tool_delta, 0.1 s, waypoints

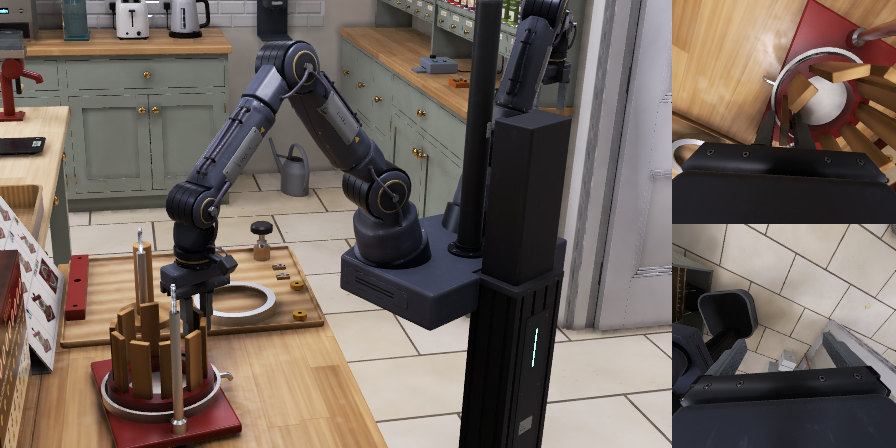R 578 538 2308, 0 100 0, 73 0 68, 110. L -223 721 1372, 0 100 0, -75 0 -66, 24. Base. Camera 1704, 1 36 93, 100 -3 0

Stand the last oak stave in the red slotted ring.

R501501501 L489495460500500500500 B500500500
